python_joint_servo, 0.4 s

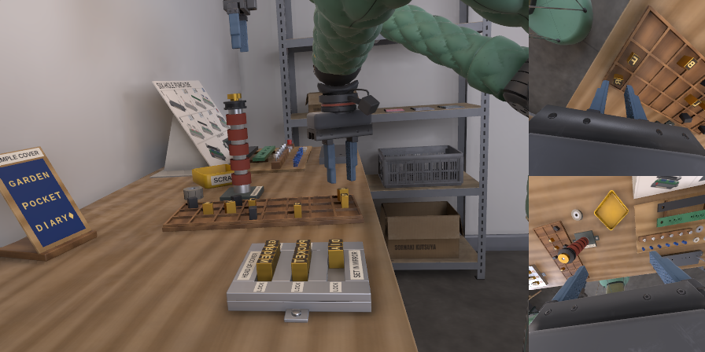R joints 129 42 -105 92 -62 100 -131, 766 -233 329, 0 0 -100, 0 -100 0, 110. L joints 113 34 -103 127 105 -79 19, 558 22 56, 0 0 -100, 94 34 0, 29. Torso joints 481. Camera 610 861 234, 11 -97 -20, -99 -10 -7
right.servo_j([2.246, 0.734, -1.839, 1.611, -1.078, 1.745, -2.287])
right.gripper.move(0.110)
left.servo_j([1.974, 0.592, -1.803, 2.213, 1.831, -1.371, 0.337])
left.gripper.move(0.029)
torso.move(0.481)

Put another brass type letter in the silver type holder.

left.servo_j([1.956, 0.591, -1.815, 2.218, 1.806, -1.361, 0.344])
